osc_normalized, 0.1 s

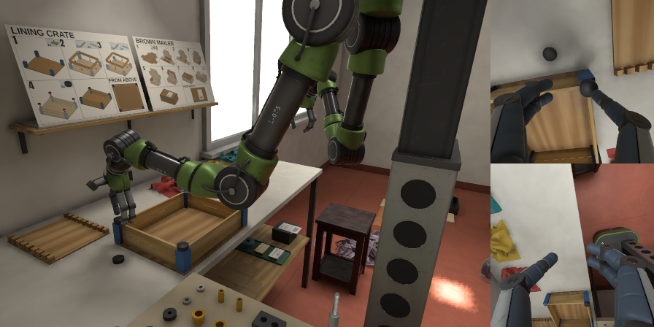R 376 -473 288, 8 -1 -100, -99 11 -8, 44, tips 0 -31 146, 12 30 146, -12 30 146. L 628 275 110, -2 1 -100, 96 -27 -2, 58, tips 0 38 145, 12 -37 147, -12 -37 147. Base. Camera -120 807 553, 49 -81 -31, -85 -52 2

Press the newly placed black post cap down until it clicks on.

[0.000, 0.000, 0.000, 0.000, 0.000, 0.000, 0.30, 0.000, 0.000, 0.000, 0.000, 0.000, 0.000, 0.000, 0.000, 0.000, -0.010, 0.004, -0.024, -0.002, -0.016, 0.000, 0.07, 0.000, 0.000, 0.000, 0.000, 0.000, 0.000, 0.000, 0.000, 0.000, 0.000, 0.000, 0.000]
